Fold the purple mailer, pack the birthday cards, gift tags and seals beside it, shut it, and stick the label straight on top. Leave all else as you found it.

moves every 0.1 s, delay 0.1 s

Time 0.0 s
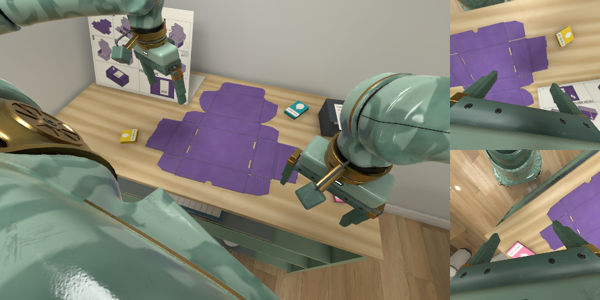C555 R546590285500600499423500564110e605524247 L464584357500600501423499564110e400528323 E541555

hold
R500497499e498489499 L500497499e499493499
R500490499e493470497 L499490499e500480498
R499481499e489457495 L499481499e501465497
R499475499e487453493 L499474499e503452495
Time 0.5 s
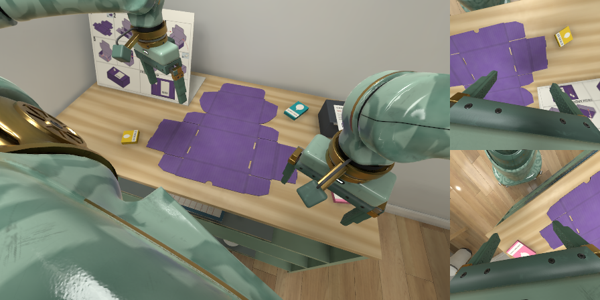C555 R547589286500600499423501564110e604517247 L465583359500600501424499564110e402524324 E541555

R500476499e489460493 L499475499e504452494
R500479500e492469494 L500479500e505458495
R500483500500500500500e493476496 L500484500e504466497
R500483500e493474496 L500483500e506463497
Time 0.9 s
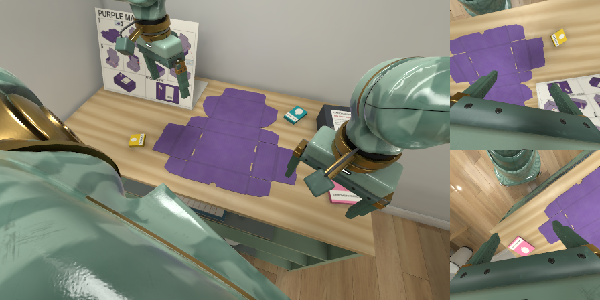C555 R549588288500600499423500564110e602509246 L467582360500600501424499564110e406512324 E541555

R500481499e492472496 L500481500e508459496
R500482499e492472496 L500482500e510459497
R501490500e493478499 L500489500e510466499
Re495488500 Le507480500
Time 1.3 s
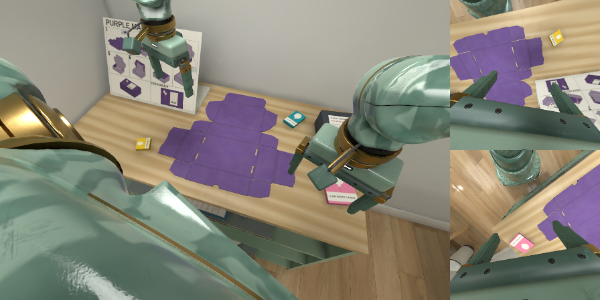C555 R551590291500600499423501564110e600507247 L469584363500600501424499565110e412504326 E541555

L500500500
hold
hold
hold
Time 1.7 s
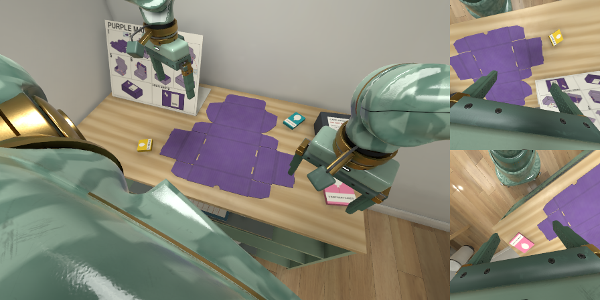C555 R551590291500600499423500564110e600506247 L469585363500600501424500565110e413503326 E541555

B500501503
B498504513
B496508527
B494512542
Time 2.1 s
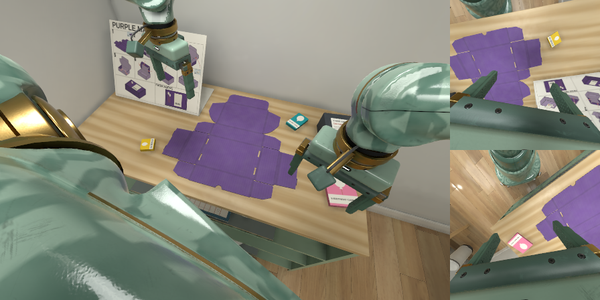C555 R551590291500600500423500564110e599506247 L469584363500600501424499565110e412503326 E541555

B492516554
B491519564
B490521570
B489521573
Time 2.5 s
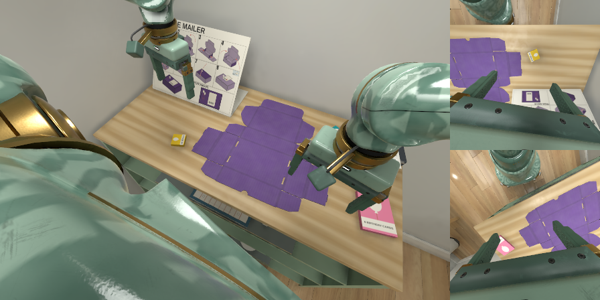C555 R551590291500600499423500564110e600506247 L469584363500600501424499565110e412503326 E541555

B489520571
B490520568
B491518560
B493515550
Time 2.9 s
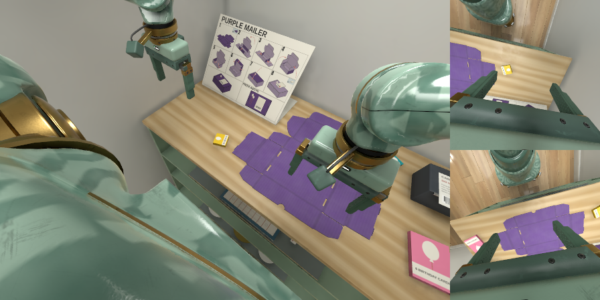C555 R551590291500600499423501564110e602506245 L469585363500600501424500565110e416503327 E541555

B495511538
B497506522
L502499499
hold
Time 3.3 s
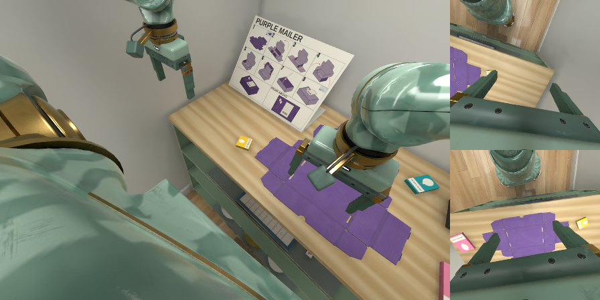C555 R551590291500600499423501564110e600506247 L469584363500600501424500565110e413504326 E541555

hold
hold
hold
hold
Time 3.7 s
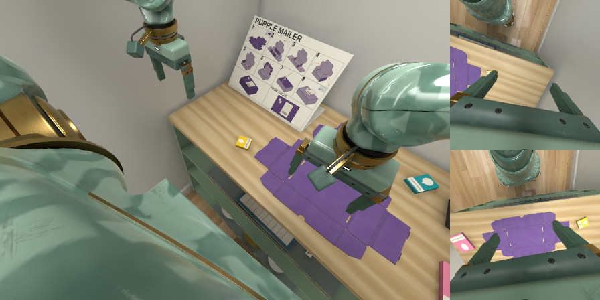C555 R551590291500600499423500564110e600506247 L469585363500600501424500565110e413503326 E541555

hold
hold
E488500
E462500
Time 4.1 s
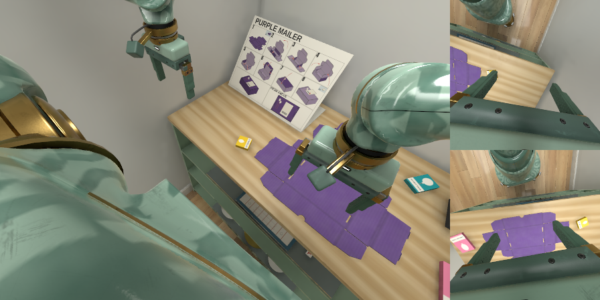C555 R551590291500600499423500564110e600506248 L468584363500600501423500564110e412503325 E540555

E429500
E399500
E384500
E386500
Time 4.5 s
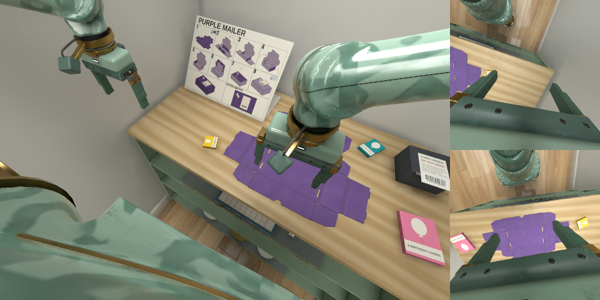C555 R527590304500600499405500532110e588506281 L424584341500600501405500532110e385503286 E520555

E405501
E439501
hold
hold
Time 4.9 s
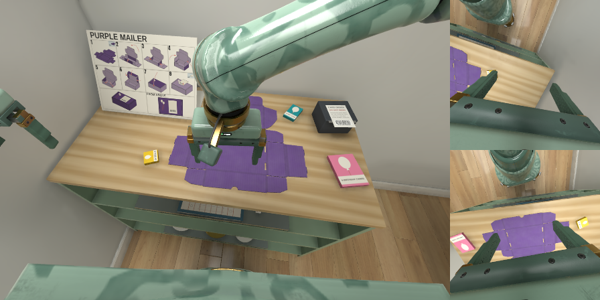C555 R503590307500600500400500500110e569506305 L394584310500600501400500500110e375503245 E501555

hold
hold
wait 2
R518510509500500499460 L504521492504502503460
R535520518500501498460 L509542485508505506460
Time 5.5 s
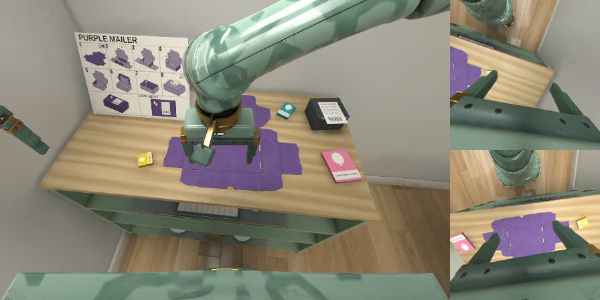C555 R505592309501600500400501499110e570507306 L393588307498600503400498500093e374505243 E500555

R542524521500501498460 L513550482510506507460
R542524521500501497460 L514549482510506507460e489529496
R542524522500501497460 L513549482510506507460e489538499
R541524522501501497460 L513548484510506507471e488550496
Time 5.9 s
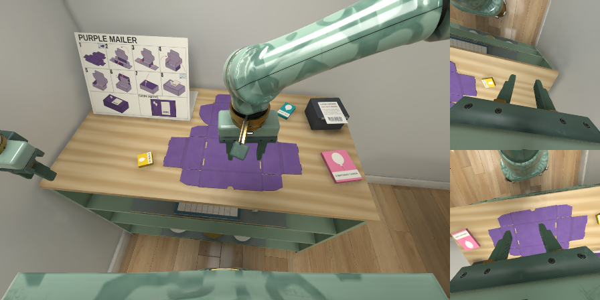C555 R521601317504600499400504500030e583515307 L398607301489598515401488507016e369518241 E500555

R538522519501501497470 L518538498510506507500
R534519517 L521527511509505506500
R533518517500501498500 L521520521508503506500e513609483
R537521519500501497500 L526515532509504508500
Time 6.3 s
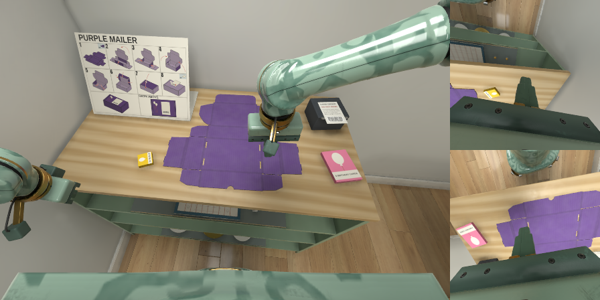C555 R536611325507600499400507501000e593522306 L406623301482594529403478512000e369557235 E500555

R540523521 L531509542508505509500
R542525522500501498500 L534507546503503508500
R542525522500501497500 L534507546498501505500
R542524522501501497500 L533508545493498501500
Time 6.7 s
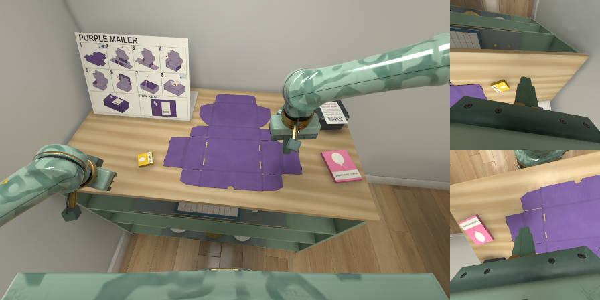C555 R553621334511599499401511503000e601530303 L418627319474589536407467514000e386587248 E500555

R541524522501501497500e515525493 L532508544490495498500
R541524521501501497500e513527493 L532507544490494496500
R538528519500501497500 L532507544489494496500
R526536514500501498500 L532507543489494495500
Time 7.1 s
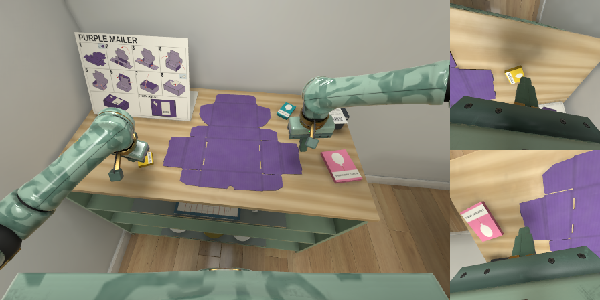C555 R571632343515599499401515504000e606540301 L432631338475594521405472511000e407594271 E500555

R513537507501501498500 L529513539490494495500
R504521502 L520526528490495495500
R500506500 L511532516491495495500
R499503500 L504523507
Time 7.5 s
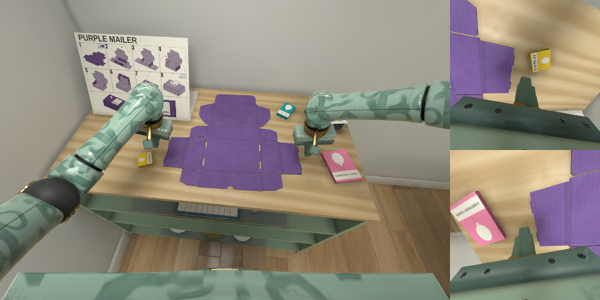C555 R577644346517598499402517505000e604547301 L443640352481598503402481507000e424590286 E500555

R499505499 L500511502
R499503499 L498504500
hold
hold
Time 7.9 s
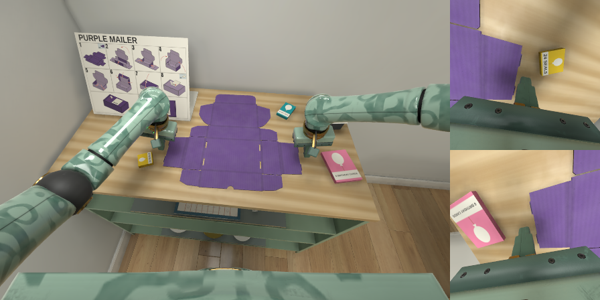C555 R577646346517599499402517505000e603548301 L444644354483598501402483506000e425590286 E500555

hold
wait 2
L499499499
R500499500
hold
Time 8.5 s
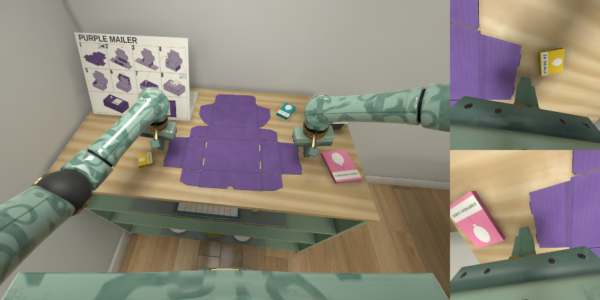C555 R577645346517598499402517505000e603548301 L443644354483598501402483505000e425590286 E500555

hold
R499504499 L500504500
R498509499 L501508500
R498512499 L502511500
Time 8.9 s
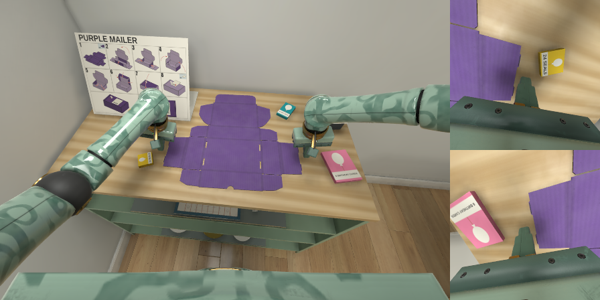C555 R577647346517598499402517505000e602549302 L444646354483598501402483505000e425591286 E500555

R498512499 L502511499
R499507499 L501507499
hold
hold
